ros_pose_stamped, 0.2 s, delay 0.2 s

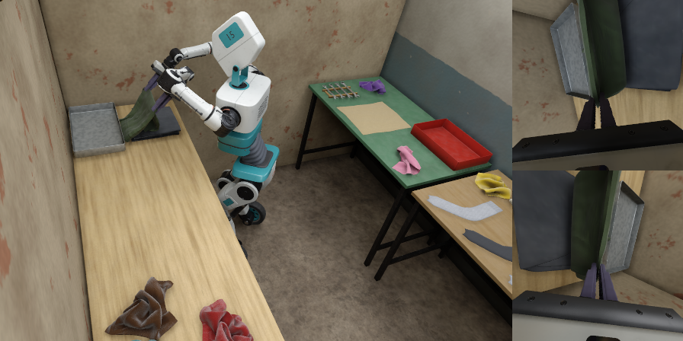R 629 -55 977, 50 44 -75, 56 49 66, 7. L 489 106 976, 50 44 -74, -56 -49 -67, 10. Base. Camera -455 1639 2134, 17 -74 -66, -94 -31 11
right_pose: {position: {x: 0.6291, y: -0.0548, z: 0.9768}, orientation: {x: 0.386, y: 0.851, z: 0.324, w: 0.146}}
right_gripper: {position: 0.0071}
left_pose: {position: {x: 0.4890, y: 0.1059, z: 0.9765}, orientation: {x: -0.850, y: 0.385, z: -0.148, w: 0.326}}
left_gripper: {position: 0.0100}
base: {forward: 0.0000, left: 0.0000, turn_left: 0.000}

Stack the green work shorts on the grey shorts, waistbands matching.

right_pose: {position: {x: 0.6090, y: -0.0724, z: 0.9521}, orientation: {x: 0.388, y: 0.857, z: 0.309, w: 0.140}}
right_gripper: {position: 0.0070}
left_pose: {position: {x: 0.4685, y: 0.0881, z: 0.9525}, orientation: {x: -0.856, y: 0.388, z: -0.141, w: 0.310}}
left_gripper: {position: 0.0058}
base: {forward: -0.0002, left: 0.0000, turn_left: 0.000}
